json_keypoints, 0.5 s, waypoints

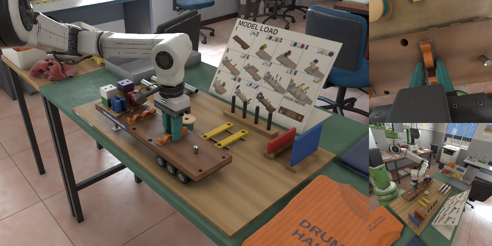R 651 -148 91, 0 0 -100, -31 -95 0, 24. Base. Camera -16 -606 606, 73 46 -51, 52 -85 -2
{"arm": {"points": [650.7, -148.7, 211.3, 657.7, -127.5, 91.4, 644.3, -168.9, 91.2]}, "base": [0.0, 0.0, 0.000]}

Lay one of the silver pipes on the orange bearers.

{"arm": {"points": [654.3, -145.8, 240.0, 661.8, -124.8, 120.1, 647.4, -165.9, 119.9]}, "base": [0.1, -0.1, 0.000]}
